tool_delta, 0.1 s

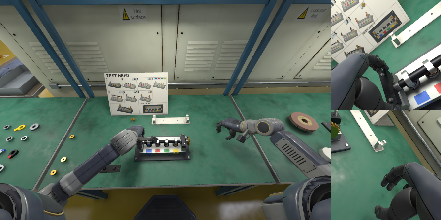R 322 598 343, 0 100 0, -52 0 85, 40, tips 15 20 124, 24 74 125, 7 74 125, -10 40 66, -21 39 60. L -132 598 307, 0 100 0, 2 0 -100, 71, tips 15 -4 125, 24 -91 126, 6 -90 125, -10 -43 56, -22 -42 51. Base. Camera 710, 0 75 66, 100 0 0

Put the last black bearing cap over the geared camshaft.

R500500500500500500501t500500500i500500500m500500500r500500500l500500500 L500500505500500500485t500486500i499505501m500509499r500501500l501501501 B500500500
